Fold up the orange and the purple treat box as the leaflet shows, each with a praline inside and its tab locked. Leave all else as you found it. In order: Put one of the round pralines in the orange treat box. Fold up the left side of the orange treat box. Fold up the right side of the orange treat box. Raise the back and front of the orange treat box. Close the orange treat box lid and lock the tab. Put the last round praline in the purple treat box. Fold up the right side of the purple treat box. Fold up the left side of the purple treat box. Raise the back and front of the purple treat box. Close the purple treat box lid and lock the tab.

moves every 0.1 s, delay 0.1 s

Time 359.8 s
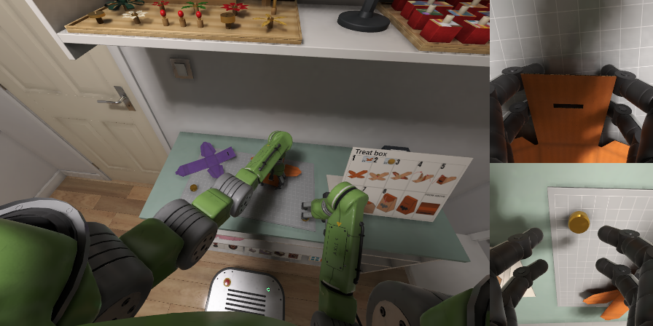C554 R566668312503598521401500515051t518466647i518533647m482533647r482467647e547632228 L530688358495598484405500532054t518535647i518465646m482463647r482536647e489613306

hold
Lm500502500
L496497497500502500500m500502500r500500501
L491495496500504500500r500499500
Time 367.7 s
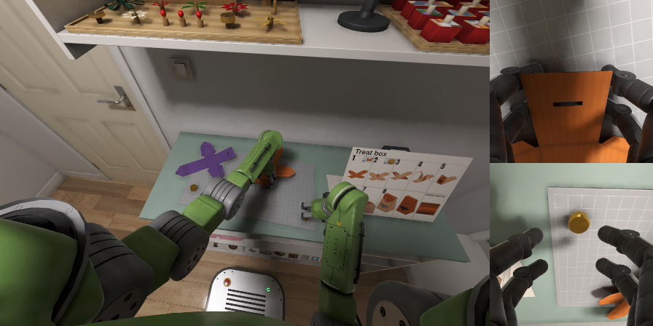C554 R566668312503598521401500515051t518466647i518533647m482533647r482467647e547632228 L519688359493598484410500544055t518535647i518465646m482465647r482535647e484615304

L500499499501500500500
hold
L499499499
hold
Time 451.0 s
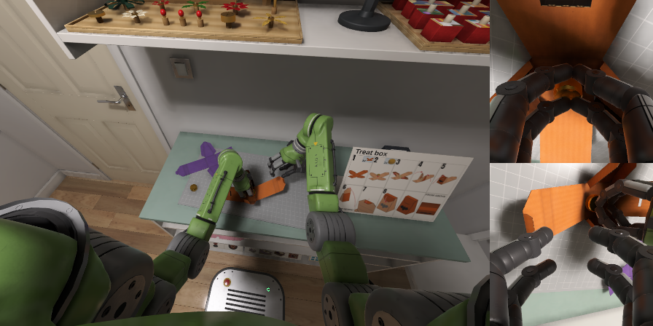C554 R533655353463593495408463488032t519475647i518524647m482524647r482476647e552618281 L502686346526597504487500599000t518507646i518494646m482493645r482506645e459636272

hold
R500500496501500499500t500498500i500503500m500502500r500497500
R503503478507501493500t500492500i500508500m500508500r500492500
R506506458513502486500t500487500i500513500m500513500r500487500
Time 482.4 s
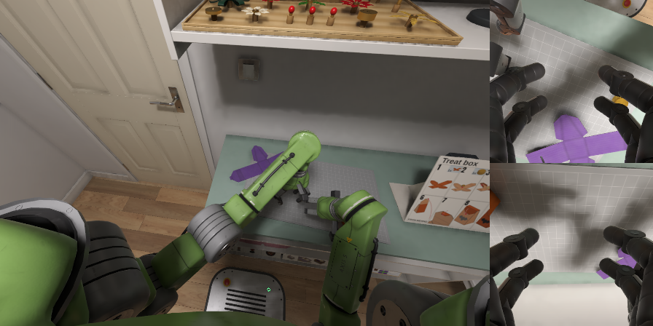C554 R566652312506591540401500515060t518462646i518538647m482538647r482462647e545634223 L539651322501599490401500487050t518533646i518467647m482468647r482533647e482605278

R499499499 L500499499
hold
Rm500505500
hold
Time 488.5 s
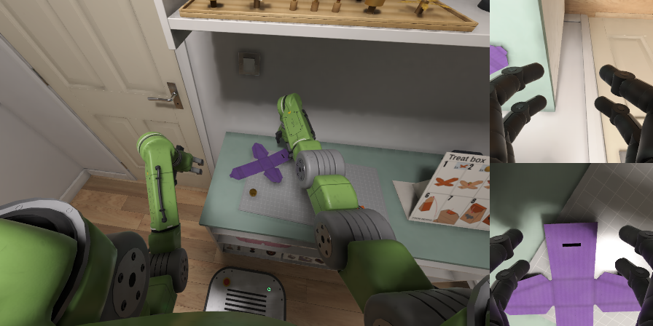C554 R550664393516599506538500407091t518446646i518554647m482554646r482446647e545592312 L445647353506591540401500515052t518534646i518466646m482466647r482533647e450627260

hold
hold
L501499499
R502499498 L502499499
hold
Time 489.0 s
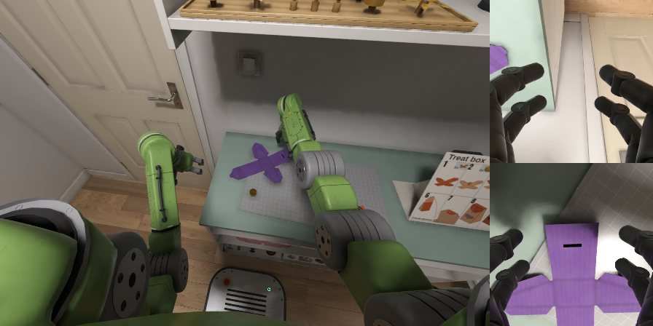C554 R550664393516599507538500407091t518446646i518554647m482554646r482446647e545593312 L445647353506591540401500515052t518534646i518466646m482466647r482533647e450627260

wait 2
R500499498
hold
Re500502501 L500498499e499511508
Re500507501 Le499515511
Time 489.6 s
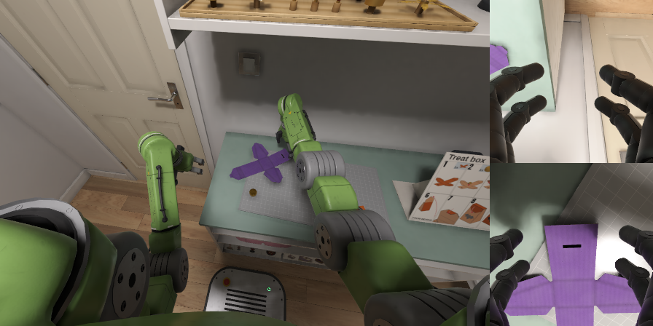C554 R551664393516599507538500407091t518446646i518554647m482554646r482446647e545593312 L445647353506591540401500515052t518534646i518466646m482466647r482533647e450627260

Re500510500 Le499512510
R500497499e500510501 Le499509508
Re499510502 Le499508507
Re499507502 Le499506506
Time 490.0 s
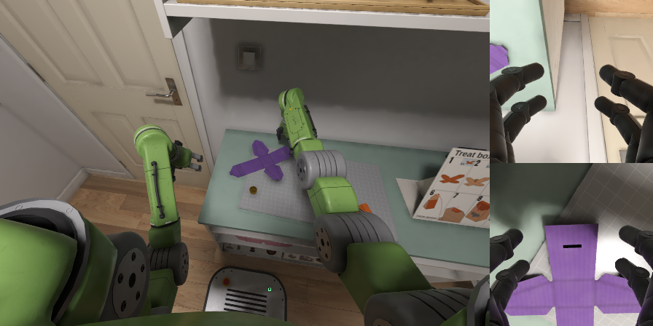C554 R551658393516599507538500407091t518446646i518554647m482554646r482446647e545591311 L445640353506591540401500515052t518534646i518466646m482466647r482533647e450626264

Re499504502 Le499503505
Re499502502 Le499502503
L501500499
Re500499502 Le500501502
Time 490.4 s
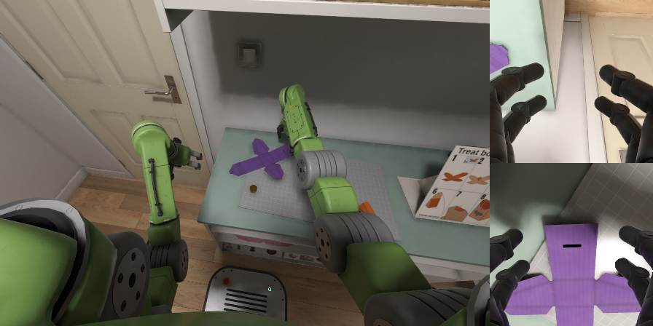C554 R551655393516599507538500407091t518446646i518554647m482554646r482446647e545592311 L445638353506591540401500515052t518534646i518466646m482466647r482533647e450626265

hold
hold
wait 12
R497515498500499500500
R495531497
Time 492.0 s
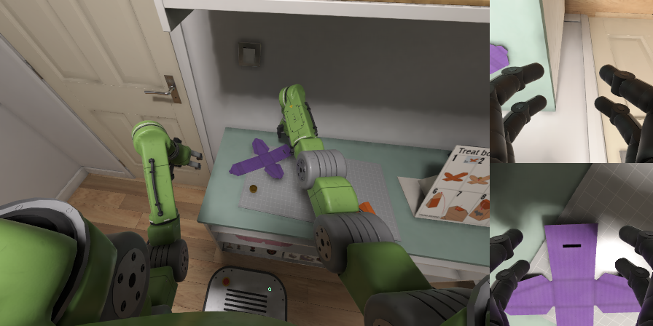C554 R551655393516599507538500407091t518446646i518554647m482554646r482446647e545592312 L445638353506591540401500515052t518534646i518466646m482466647r482533647e450626265

R496531497500499500500
R498522499
R499516498
R500510498
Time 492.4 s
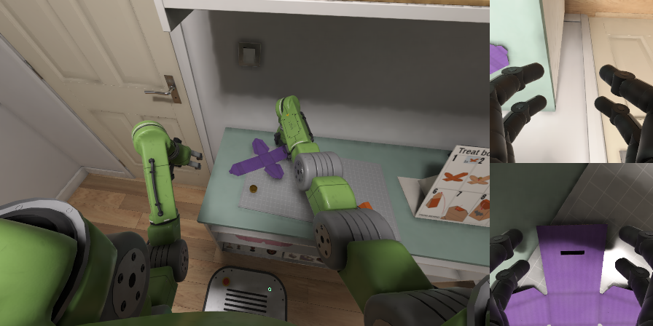C554 R549667393516599506539499408091t518446646i518554647m482554646r482446647e544594312 L445638353506591540401500515052t518534646i518466646m482466647r482533647e450626265

R501504498
R501500499
hold
hold
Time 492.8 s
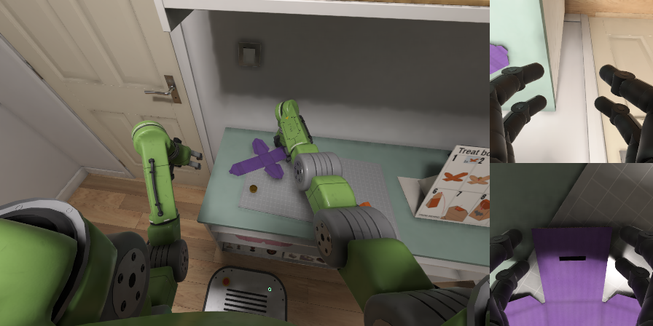C554 R549670393516599506539500408091t518446646i518554647m482554646r482446647e544595312 L445638353506591540401500515052t518534646i518466646m482466647r482533647e450626265

hold
R500498498 L500498499
Re500507499 Le500503504
Re500513499 Le499506506
Re500512500 Le499506506
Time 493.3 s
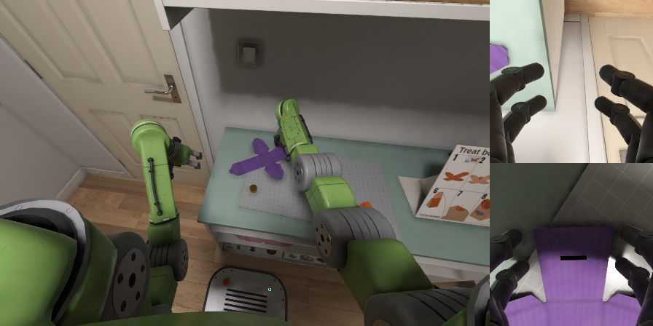C554 R549669393516599507539500408091t518446646i518554647m482554646r482446647e544595312 L445636353506591540401500515052t518534646i518466646m482466647r482533647e450625266

Re500507501 L501499499e499504505
R501499498e500504501 L501500499e499503504
Re500502501 Le499502503
Re499500502 Le499501502
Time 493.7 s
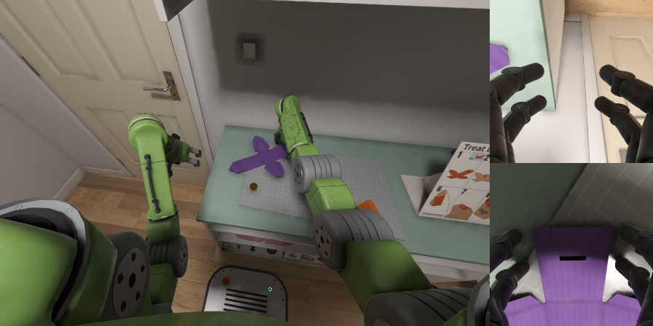C554 R549666393516599507539500408091t518446646i518554647m482554646r482446647e544597311 L445634353506591540401500515052t518534646i518466646m482466647r482533647e449624267

Re499500502 Le499500502
Re499500502 Le499501502
hold
hold
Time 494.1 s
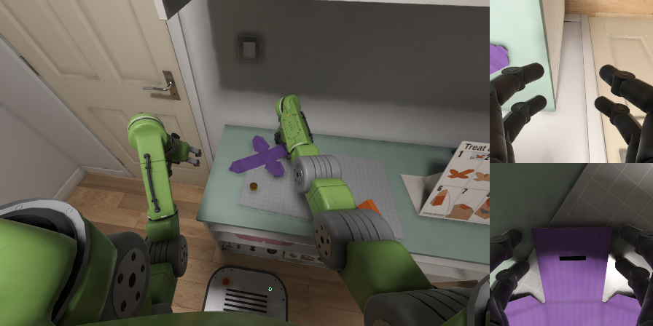C554 R549665393516599507539500408091t518446646i518554647m482554646r482446647e544597311 L445633353506591540401500515052t518534646i518466646m482466647r482533647e449624268

Rt500502500i500499500m500499500
Rt500508500i500494500m500493500r500505500
Rt500513500i500488500m500488500r500511500
R500500499i500488500m500487500r500499500
Ri500488500m500487500
Rt500503500i500495500m500495500r500494500
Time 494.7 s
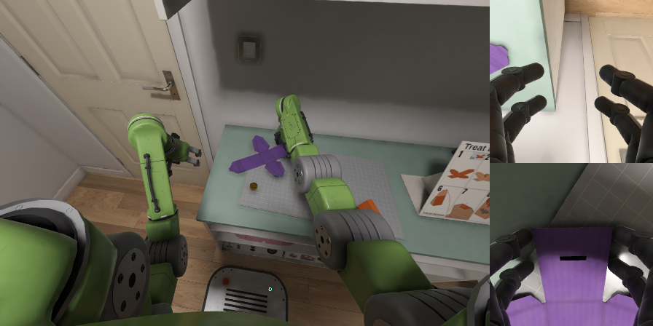C554 R549665393516599507539500408070t518458646i518544647m482544646r482452647e544596312 L445633353506591540401500515052t518534646i518466646m482466647r482533647e449624268

R501500498t500491500i500499500m500501500
Rt500499500i500492499m500492499r500511499
R500499498t500505499i500486498m500486498r500518499
R500494498t500512500i500483498m500482498r500521499
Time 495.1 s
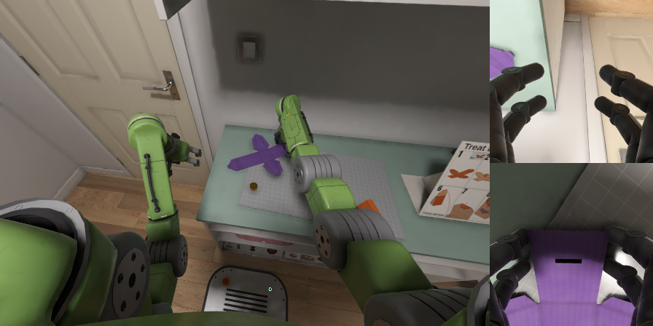C554 R549665393516599507539500408068t518454647i518538646m482539646r482448647e545597312 L445633353506591540401500515052t518534646i518466646m482466647r482533647e449624268

R499489498t500511499i500487498m500487498r500516499
R500489496501501499500t500510499i500489498m500489498r500514498
R502493494500502500500t500500501i500512502m500513502r500498501
Rt500497501m500514503
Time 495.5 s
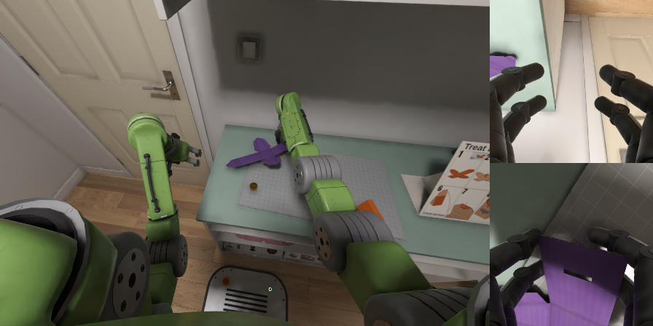C554 R549662392516598507538500408037t518468646i518521644m482522644r482470645e544597311 L445633353506591540401500515052t518534646i518466646m482466647r482533647e449624268

R502498498
hold
hold
hold
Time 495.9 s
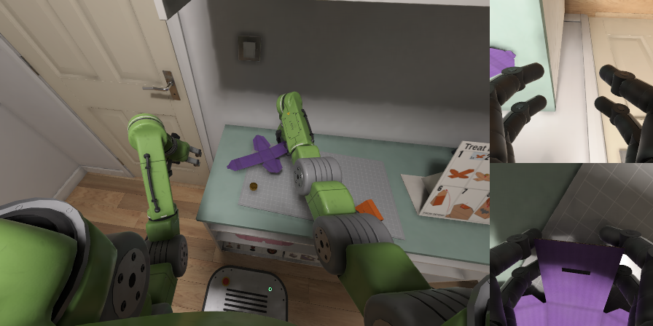C554 R549661392516599506537500407054t518465647i518535647m482535647r482465647e545597310 L445633353506591540401500515052t518534646i518466646m482466647r482533647e449624268

R503499494500502500500
R505499490500504500500
R507499486500505500500
R509499484500506500500
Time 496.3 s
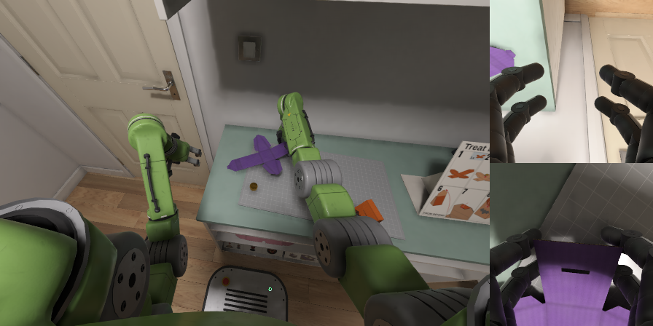C554 R550661390516599506535500406054t518465647i518535647m482535647r482465647e545600309 L445633353506591540401500515052t518534646i518466646m482466647r482533647e449624268

R511499481500508500500
R513499479500509500500
R514500476500510500500
R514500474499511500500
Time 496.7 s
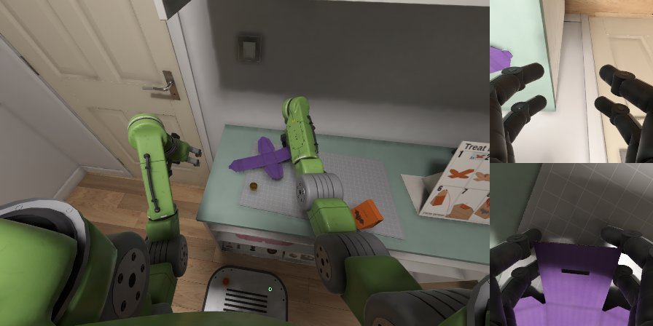C554 R555661382516599505524501403054t518465647i518535647m482535647r482465647e547606302 L445633353506591540401500515052t518534646i518466646m482466647r482533647e449624268

R514500473499511500500
R513500473499511499500
R513500473499512499500
R513499474499512500500
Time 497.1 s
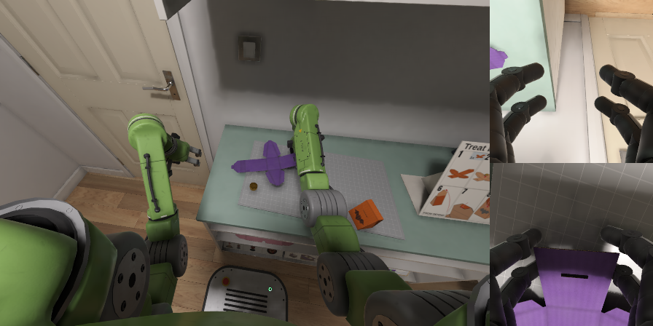C554 R560661371517598502508501400054t518465647i518535647m482535647r482465647e550613294 L445633353506591540401500515052t518534646i518466646m482466647r482533647e449624268

R513500473499512500500
R512500472499512500500
R511500472499512500500
R511500472499512500500
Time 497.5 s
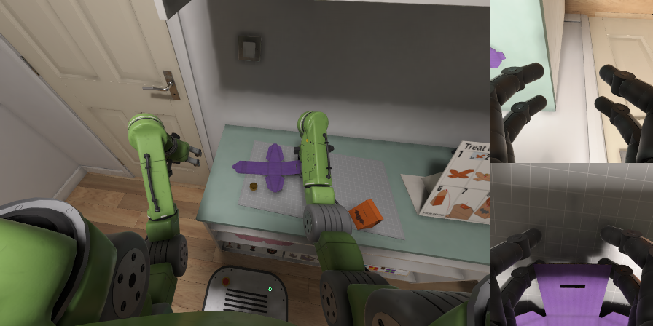C554 R565661360517599499490501401054t518465647i518535647m482535647r482465647e552617285 L445633353506591540401500515052t518534646i518466646m482466647r482533647e449624268

R511500472499512500500
R511500472499512500500
R510500472499513500500
R509500473499512500500
